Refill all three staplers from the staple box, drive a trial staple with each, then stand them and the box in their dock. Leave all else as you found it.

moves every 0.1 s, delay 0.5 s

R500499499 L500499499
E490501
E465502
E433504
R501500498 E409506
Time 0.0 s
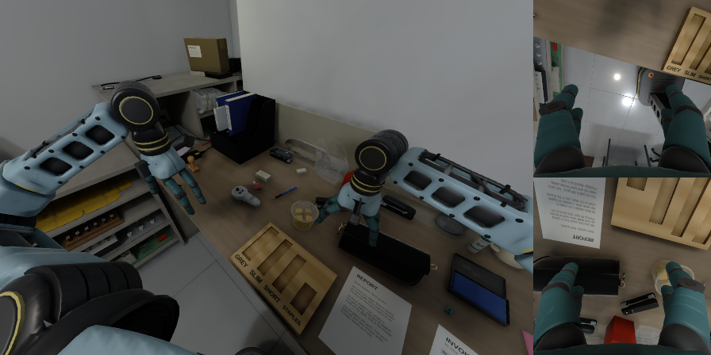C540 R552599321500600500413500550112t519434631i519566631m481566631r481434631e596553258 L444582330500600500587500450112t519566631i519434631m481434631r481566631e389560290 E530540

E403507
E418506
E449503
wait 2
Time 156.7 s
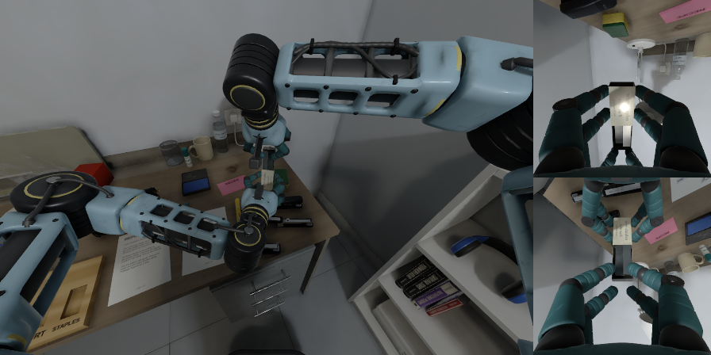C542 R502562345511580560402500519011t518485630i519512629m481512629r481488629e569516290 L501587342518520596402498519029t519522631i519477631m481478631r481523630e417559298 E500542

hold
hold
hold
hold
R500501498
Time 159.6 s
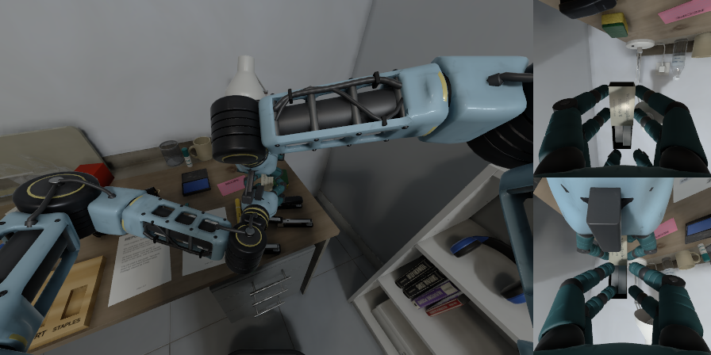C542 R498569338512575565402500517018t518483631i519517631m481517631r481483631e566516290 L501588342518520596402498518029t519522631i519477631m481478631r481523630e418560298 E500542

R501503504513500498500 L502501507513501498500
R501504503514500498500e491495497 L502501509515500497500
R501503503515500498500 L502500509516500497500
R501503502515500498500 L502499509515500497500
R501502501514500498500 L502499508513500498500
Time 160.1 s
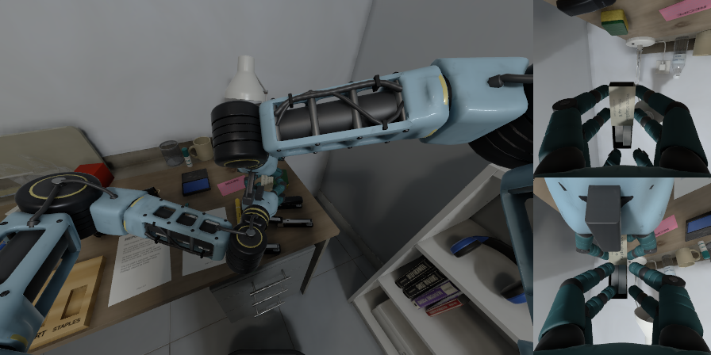C542 R498569339512571570402499518018t518483631i519517631m481517631r481483631e566516290 L501588343518515597402498518029t519522631i519477630m481478631r481523631e418560298 E500542

R500502500512500498500 L502499507512500498500
R500501499510500498500 L501499506510500499500
R500501499507501498500 L501499504508500499500e506500502
R500500499505500499500 L501499502505500499500e504498502
hold
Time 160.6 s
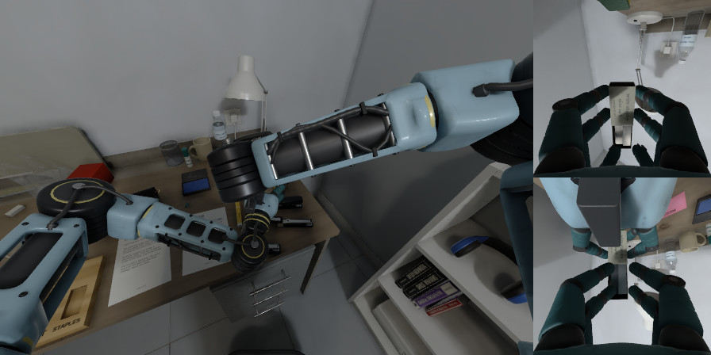C542 R499571341514554583402499517018t518483631i519517631m481517631r481483631e562514289 L502587348518493598402499518029t519522631i519477630m481478631r481523631e421564299 E500542

hold
hold
hold
hold
hold
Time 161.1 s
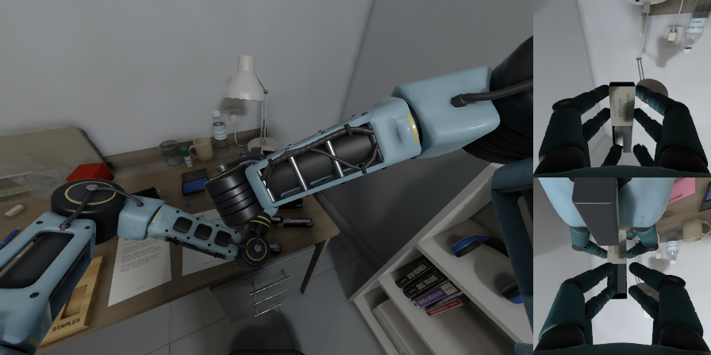C542 R499571341515544588402499517018t518483631i519517631m481517631r481483631e559514289 L502587350518482597402498518029t519522631i519477630m481478631r481523631e423565299 E500542

hold
Rm500496501r500504501
hold
Rm500496500r500505500
Rm500494499r500506499
Rm500494499r500507498
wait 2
Rm500494498
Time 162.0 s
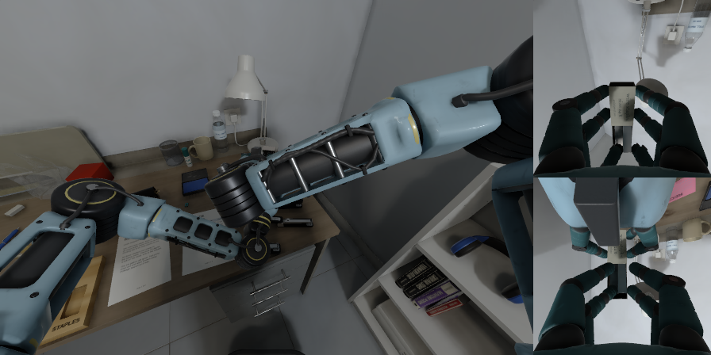C542 R499571341515544588402499517018t518483631i519517631m481514632r481487632e559514289 L502587350518482597402498518029t519522631i519477630m481478631r481523631e423565299 E500542

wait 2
R500499499499500500500 L500499498499500500500
R500498498496500501500 L500500496496500501500
R501497498490501502500 L499500492490500502500
R501495498484500503500 L498500488484500503500
R500494498479500504500 L498499484479500504500
R500493498476500505500 L497498483476500504500
R500494498476500505500e512505503 L497497482476500504500
R500494499477500505500 L498497483477500504500
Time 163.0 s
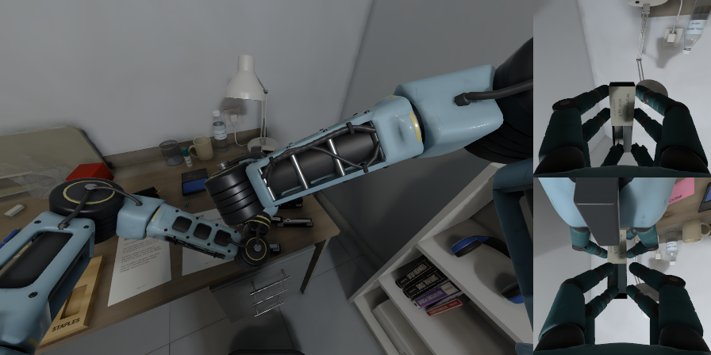C542 R499570341515551585402499518018t518483631i519517631m481513632r481488632e561514289 L502587348518489598402498518029t519522631i519477630m481478631r481523631e422564299 E500542

R500495499480499504500 L498496485481500504500
R500494500484500503500 L499496488484500503500
R501494500488500502500 L499496491488500503500
R501494500491500502500 L499497493491500502500e498490500
R500494500 L500498495494500501500e499494500
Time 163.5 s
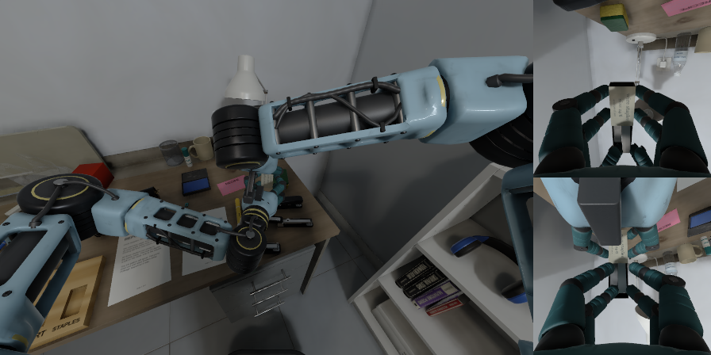C542 R499569340511575565402499518018t518483631i519517631m481513632r481488632e567516290 L501587342518521596402499518029t519522631i519477630m481478631r481523631e417560298 E500542

R501491499 L499500498e498496500
R502483496499501500500e499494496 L494506501499501500500e492502497
R507475492496504501500 L486511504500502500500
R523477488487512505500 L473507506499503501500
R542487485478521509500 L460499509498505501500
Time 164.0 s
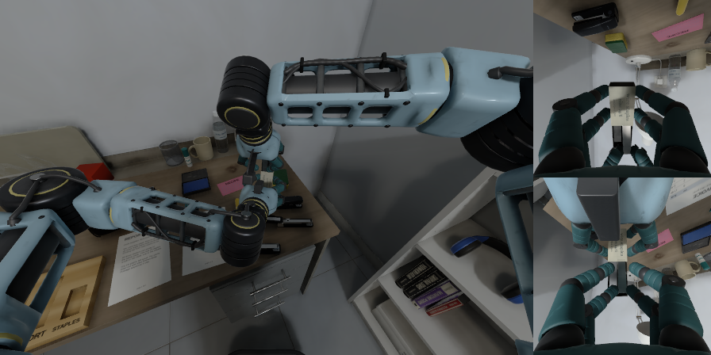C542 R499566340508586550402498518018t518483631i519517631m481513632r481488632e568518291 L500587338517539590402499519029t519522631i519477630m481478631r481523631e416556297 E500542

R557496485471528513500 L454491514498506501500
R561503485468531515500e545518497 L452488519498506501500
R557517491468532519500e547525497 L448487520498506501500
R551531497470532522500 L444486517498506500500
R544545504472532525500 L439485511498506500500
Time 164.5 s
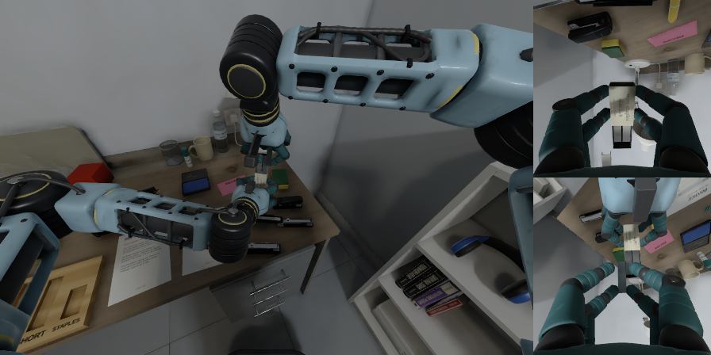C542 R508559336508594533406496534018t518483631i519517631m481513632r481488632e572517289 L490589341521541589403498523029t519522631i519477630m481478631r481523631e406556293 E500542

R540553508474531527500 L436484505498506501500
R538558510477531529500 L435483497498505501500
R537559510481531531500e545549476 L436484490498505501500
R537560509485531533500e544547467 L440484483498506500500
R536559508489531534500 L445485479498506500500
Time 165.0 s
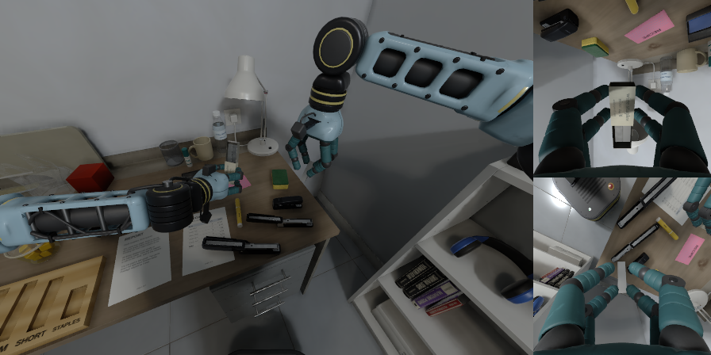C542 R528568333485599493430495572018t518483631i519517631m481513632r481488632e593529288 L469584348528544585405498532029t519522631i519477630m481478631r481523631e384553271 E500542

R534558507492530533500 L454487478498505500500
R531556506494527530500 L466491481498504501500
R522551505496520521500 L480495487
R513545503498511511500
R505538501499505504500 L497500498
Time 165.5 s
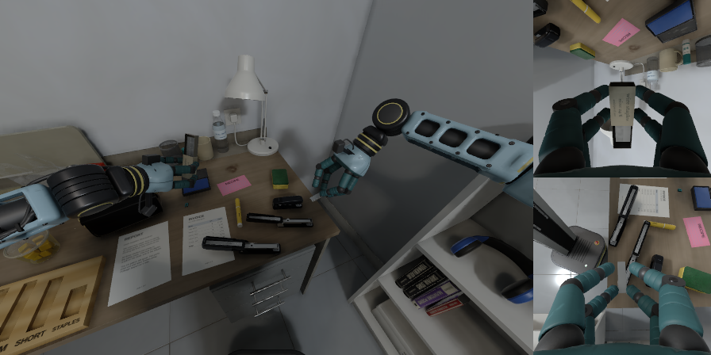C542 R544596338431572487477496597018t518483631i519517631m481513632r481488632e613550277 L440577343536547581409499541029t519522631i519477630m481478631r481523631e373555241 E500542

R501531500
R500520499e497505503
Re498500503
hold
hold
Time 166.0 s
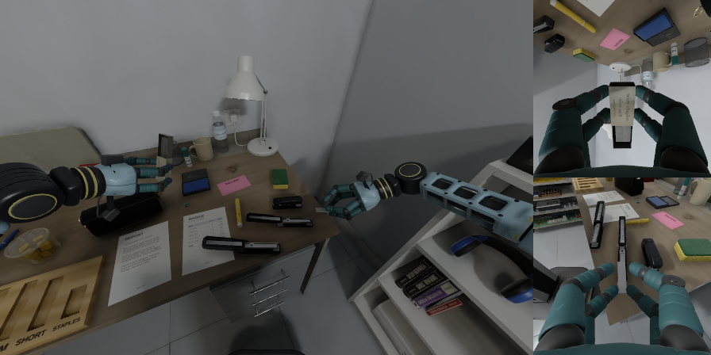C542 R551616340415552501500499600018t518483631i519517631m481513632r481488632e618563269 L433575339537549579410499544029t519522631i519477630m481478631r481523631e373556230 E500542

Lt500494498i499508498m499508498r499492498
hold
hold
hold
R500500499
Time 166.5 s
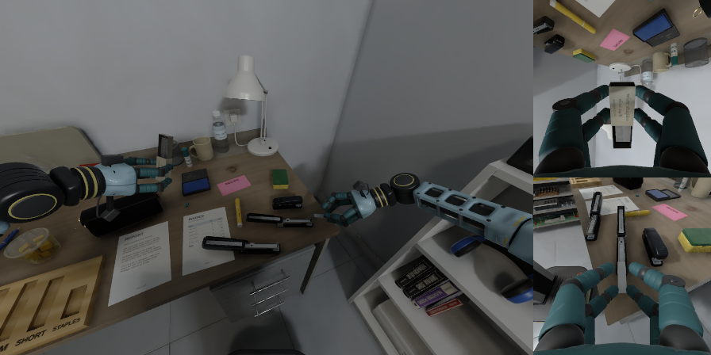C542 R551620340415553501501499600018t518483631i519517631m481513632r481488632e617564270 L433575339537549579410499543029t519522631i519477630m481478631r481523631e373556230 E500542

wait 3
R490500499
R479501499500501501500e497507502
R471502499
R470503499500502502500
R471503498
R474504498
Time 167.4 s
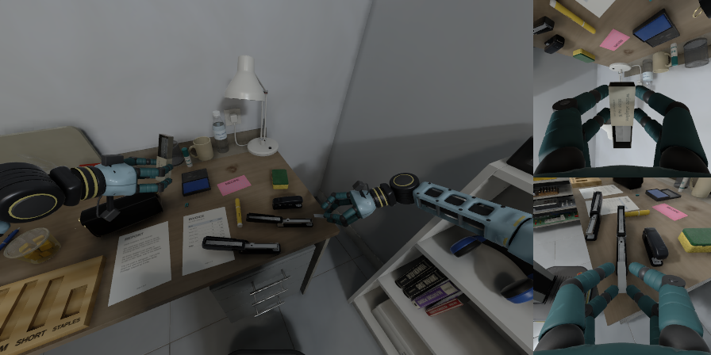C542 R551620340415553501501499600018t518483631i519517631m481513632r481488632e617565270 L433575339537549579410499543029t519522630i519477630m481478631r481523631e373556230 E500542

R481505498500501501500
R488506499
R495506499
R499505499
R500503499
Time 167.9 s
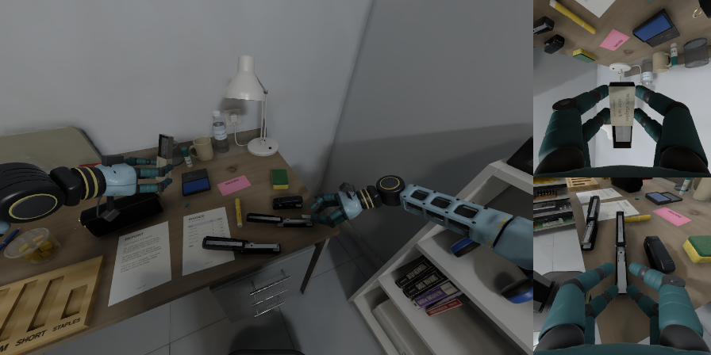C542 R539621340414551502502499600018t518483631i519517631m481513632r481488632e615568273 L433575339537549579410499543029t519522630i519477630m481478631r481523631e373556230 E500542

R500502499
hold
hold
hold
Rm500496499r500504499
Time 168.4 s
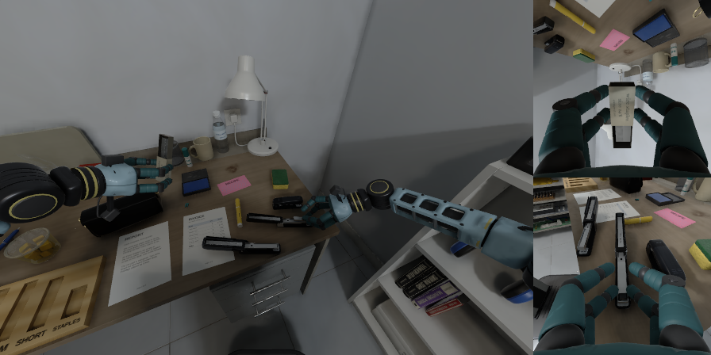C542 R534624340414550503503499600018t518483631i519517631m481513632r481488632e614569274 L433575339537549579410499543029t519522630i519477630m481478631r481523631e373556230 E500542

Rm500499500r500501500
Rt500499500i500501500m500501500r500499500
Rt500496500i500504500m500503500r500497500
Rt500497500i500503500m500504500r500496500
Rt500499500m500502499
hold
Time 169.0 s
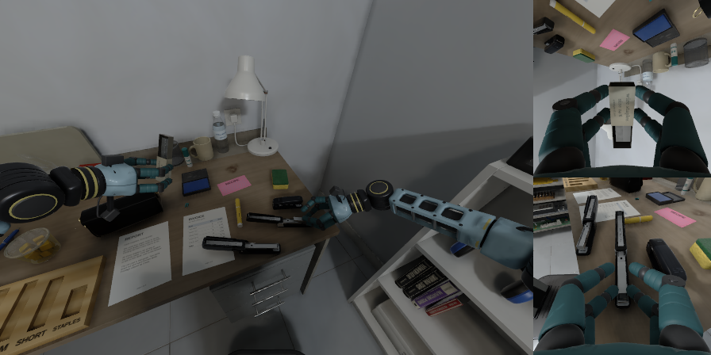C542 R534624340414551503503499600018t518483631i519517631m481513632r481487632e614569274 L433575339537549579410499543029t519522630i519477630m481478631r481523631e373556230 E500542

Rm500504499r500495499
Rr500496499
Rm500502499
Rr500499500
hold
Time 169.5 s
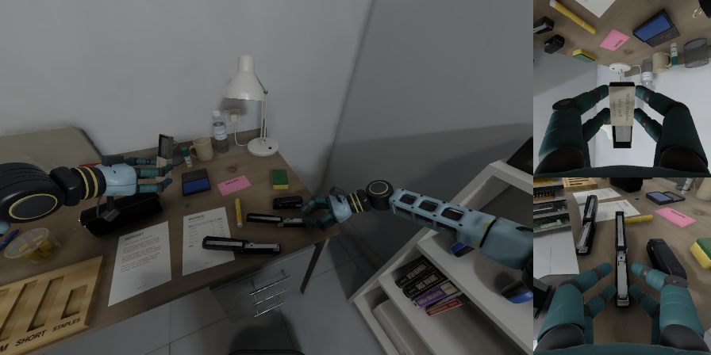C542 R534624340414551503503499600023t518480631i519520631m481518632r481483632e614569274 L433575339537549579410499543029t519522630i519477630m481478631r481523631e373556230 E500542

hold
R499489499500500499500t500494500i500506500m500506500r500495500
R495479499500500498500
R482477500500500493500t500495500
R468482500500499487500
R454488500500499481500r500499500
R447491499500499478500
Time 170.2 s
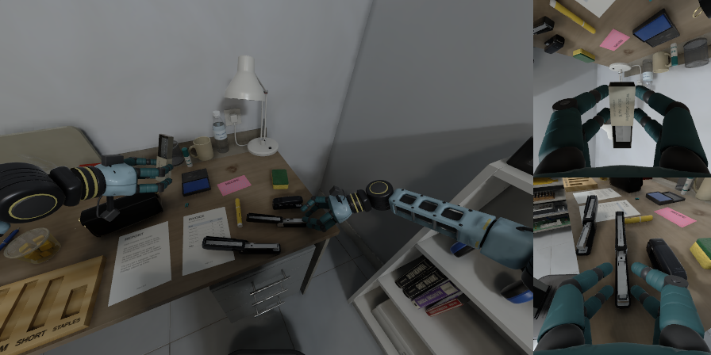C542 R534624340414551503503499600026t518479631i519521631m481521631r481478631e614569274 L433575339537549579410499543029t519522630i519477630m481478631r481523631e373556230 E500542

R444492498500499477500e461467541
R443492498500499477500
R443493499500499476500
R444494499500500476500
R446495499500500478500
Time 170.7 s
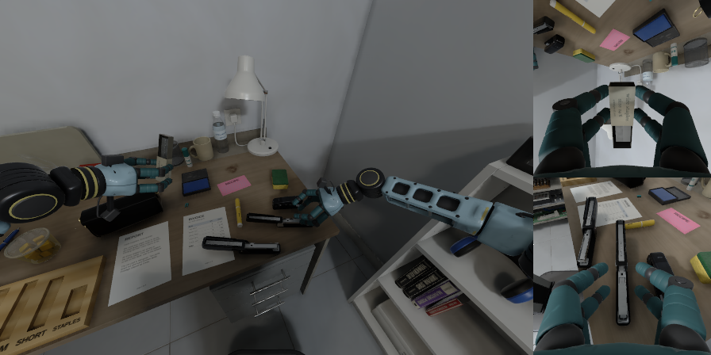C542 R523617340423564502502499600035t518474631i519526631m481526631r481475631e608561282 L433575339537549579410499543029t519522630i519477630m481478631r481523631e373556230 E500542

R451498498500500480500e429480521
R462507498500500486500e444491513
R475517498501500492500e460500508
R486523499501500497500e476509505
R492523499
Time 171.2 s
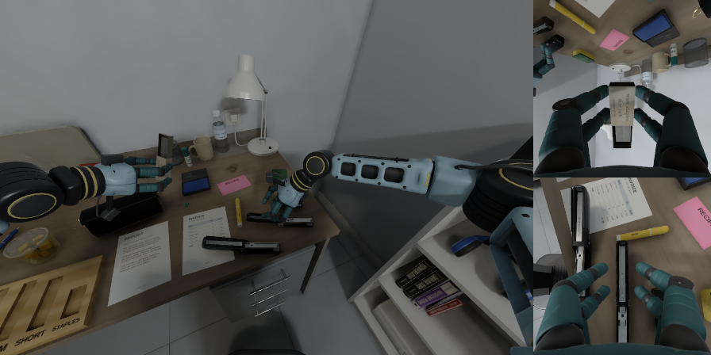C542 R498615340451587500500500600036t518474631i519526631m481526631r481474631e583547298 L433575339537549579410499543029t519522630i519477631m481478631r481523631e373556230 E500542

R496516499
hold
hold
hold
R502499499500500500500
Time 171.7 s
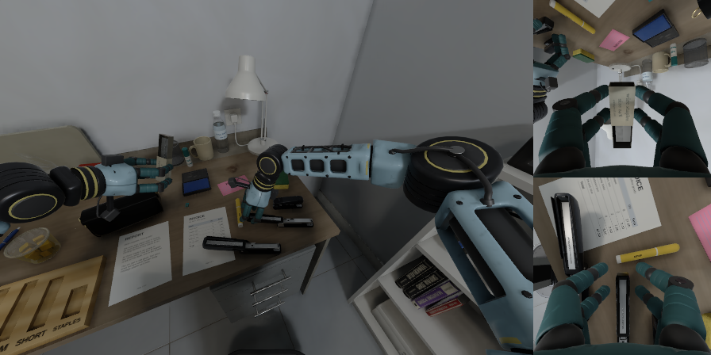C542 R485621340466594500499500600036t518474631i519526631m481526631r481474631e567547302 L433575339537549579410499543029t519522630i519477631m481478631r481523631e373556230 E500542

hold
R501499499
Rm500497501r500504501
hold
Rm500497501r500505500
Rm500495501r500506500
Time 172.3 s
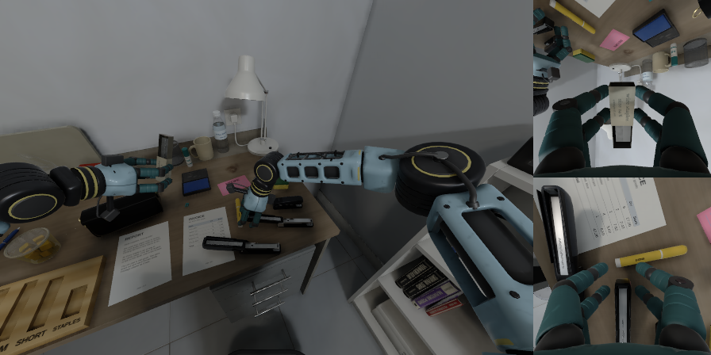C542 R485624340466594500499500600036t518474631i519526631m481526631r481474631e566548302 L433575339537549579410499543029t519522630i519477630m481478631r481523631e373556230 E500542

Rm500495500r500506499
Rm500494500r500506500
Rm500494499r500506499
Rm500493499r500506499
Rr500507499
Rr500507498
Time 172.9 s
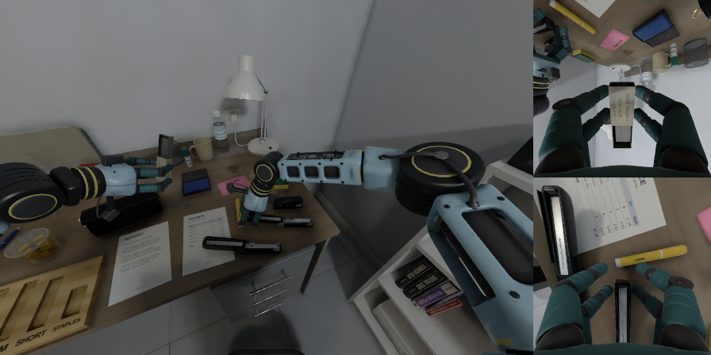C542 R484624340466594500499500600036t518474631i519526631m481521632r481481632e566548302 L433575339537549579410499543029t519522630i519477630m481478631r481523631e373556230 E500542

Rr500509497
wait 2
R501496499500500502500
R502492499500500504500
R504486499500500508500
R507481499500500511500
R510475499500500514500
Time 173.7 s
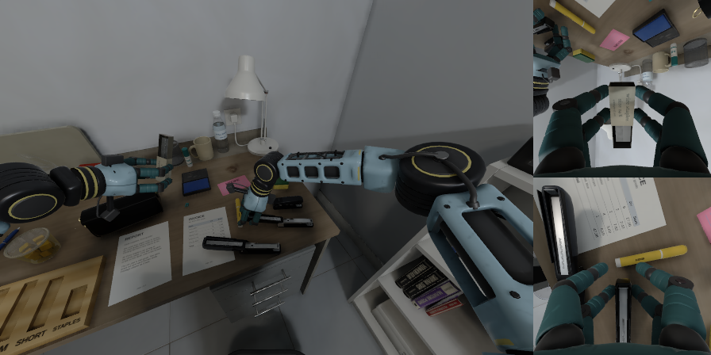C542 R484624340466594500499500600036t518474631i519526631m481519633r481484632e566548302 L433575339537549579410499543029t519522630i519477631m481478631r481523631e373556230 E500542

R514471499500500517500
R520469500500500520500
R526469500500500522500
R532470500500499523500
R537473499499499523500e548519475
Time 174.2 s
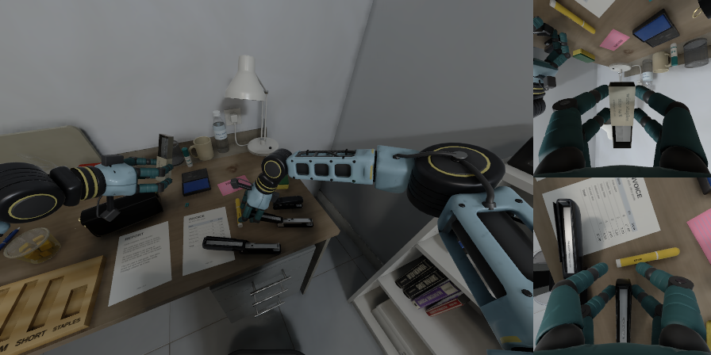C542 R486616339453588500500500600036t518474631i519526631m481519633r481484632e574548301 L433575339538549579410499544029t519522630i519477630m481478631r481523631e373556230 E500542

R540478499499500517500e539515476
R541484499e532507478
R541490500
R541496500500499501500
R541502500
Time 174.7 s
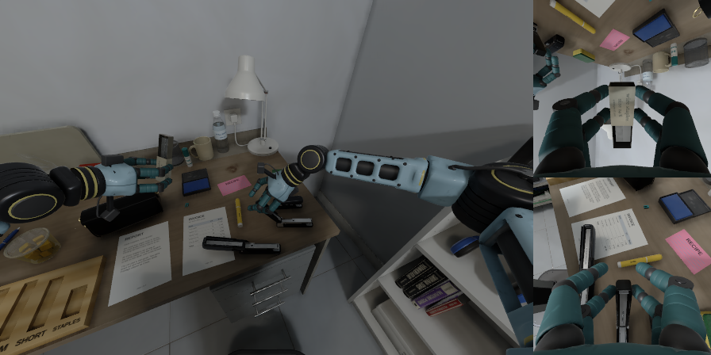C542 R496604340429570500499499600036t518474631i519526631m481519633r481484632e595554293 L433575339538549579410499544029t519522630i519477631m481478631r481523631e373556230 E500542

R540508499 Lt500495499i499509498m499509497r499492498
R538513499
R535518499
R531522499e509506489
R527525500
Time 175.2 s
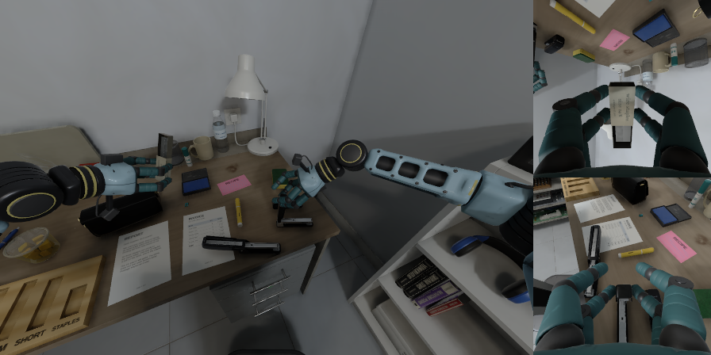C542 R516600340423564500499500600036t518474631i519526631m481519633r481484632e607556283 L433575339537549579410499544029t519522630i519477631m481478631r481523631e373556230 E500542

R522527500
R517528499
R512525499
R508523499
R505518499
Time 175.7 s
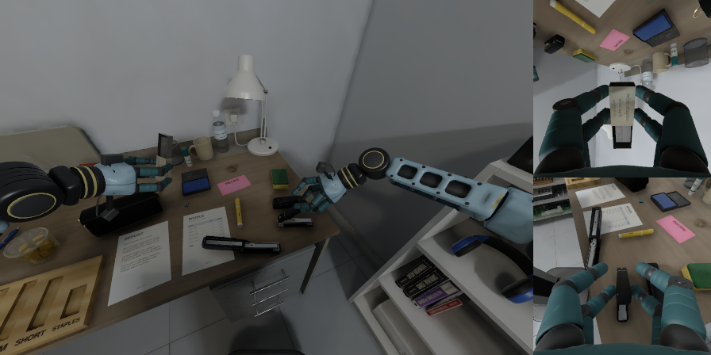C542 R528608340423564499499500600036t518474631i519526631m481519633r481485632e613560277 L433575339537549579410499544029t519522631i519477631m481478631r481523631e373556230 E500542

R503514499
R502510499
R501508500
hold
R500502499
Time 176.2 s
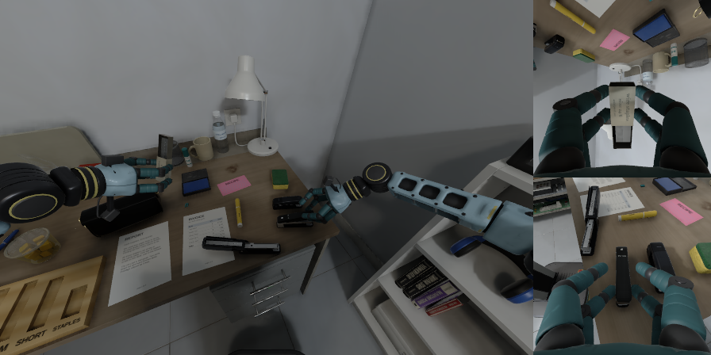C542 R534619340423564499499500600036t518474631i519526631m481519633r481485632e613564276 L433575339537549579410499543029t519522631i519477631m481478631r481523631e373556230 E500542

hold
hold
hold
Rm500497499r500502500
Rm500501500r500500501
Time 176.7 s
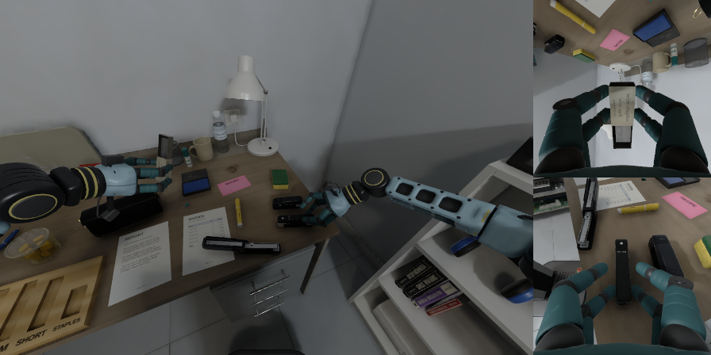C542 R534622340423564499499500600036t518474631i519526631m481519633r481485632e613566276 L433575339537549579410499543029t519522631i519477631m481478631r481523631e373556230 E500542

Rr500499500
Rt500503500i500498500m500501500
R500499499
R501497499t500502500i500498500
R502494499
R503491500
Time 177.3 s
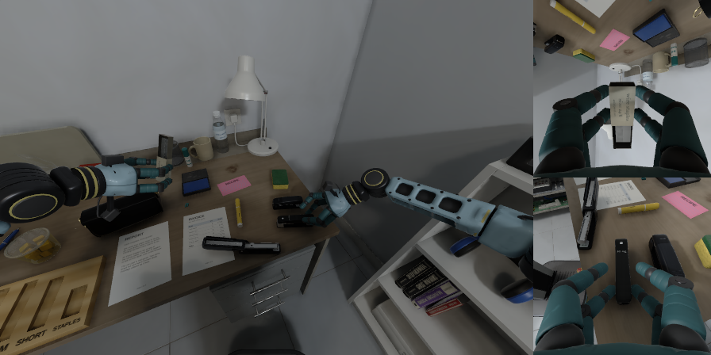C542 R534622340424564499499500600036t518474631i519526631m481520633r481483633e613566276 L433575339537549579410499543029t519522631i519477631m481478631r481523631e373556230 E500542

R504487500
R505485500
R504486499m500502500r500498500
Rm500505499r500493499
R501496499m500504498
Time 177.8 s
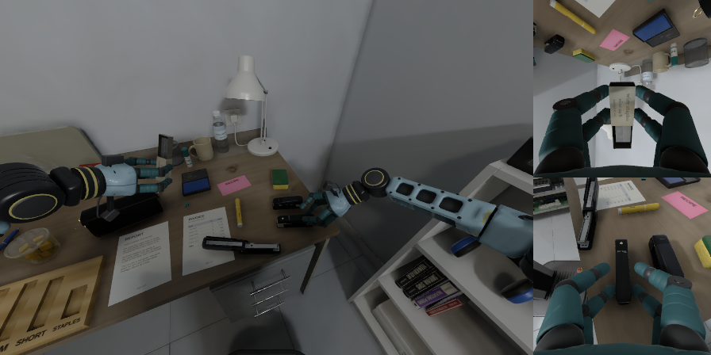C542 R535621340424564499499500600031t518477631i519524631m481521633r481483632e613565276 L433575339537549579410499543029t519522631i519477631m481478631r481523631e373556230 E500542

Rm500502498
Rm500500499
hold
R500497499500500499500t500505500i500495500m500495500r500505500 L502500500
R501485498501496495500e498488505 L510502507502499499500
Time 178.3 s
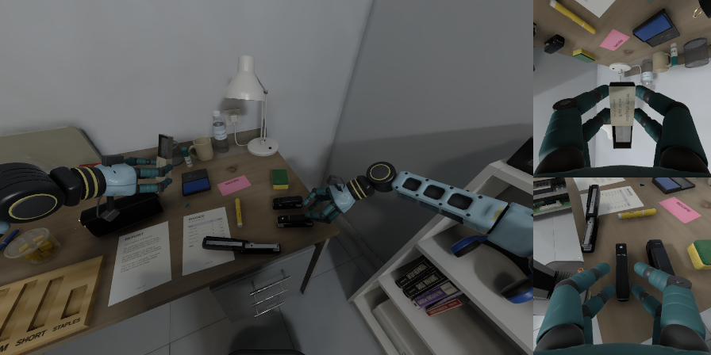C542 R536616340424564499499500600031t518477631i519524631m481523633r481479632e614564275 L433575339537549579410499543029t519522631i519477631m481478631r481523631e373556230 E500542

R502469497503491489500t500505500i500495500m500495500r500505500 L519504514505497499500
R498453496505483480500t500501499i500497499m500497499r500503499 L529506520507496498500
R494442495507477472500t500506498i500490497m500490497r500510497 L536507521507496498500
R491435495509473466500t500503500i500495499m500495499r500505499e467454532 L541509519507496497500
R490433494510472464500t500507498i500489496m500489496r500511496e460447530 L544509516508496497500
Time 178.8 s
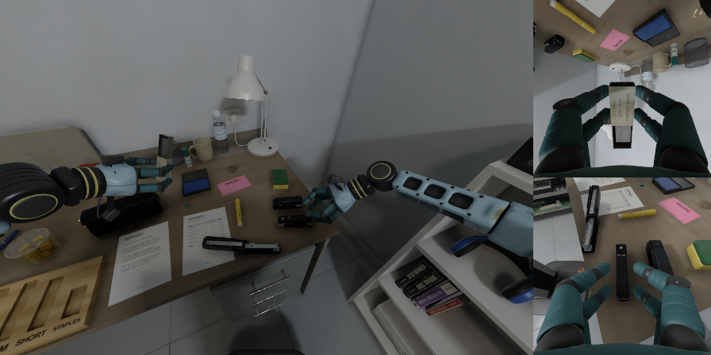C542 R536614340426567498496499600023t518481631i519520631m481520631r481480631e614563275 L435576341537548580410499543029t519522631i519477631m481478631r481523631e373556232 E500542

R489432493514471465500t500497502i500504502m500503502r500496502 L546510511508496497500e514496550
R489432492518471467500t500496501m500505502 L549510507508496497500i499508498m499508498r499491498
R489433491521471468500 L550509502509496497500
R487436491523471470500r500497501 L550509498509496497500
R478446494525471472500 L548508493508496497500
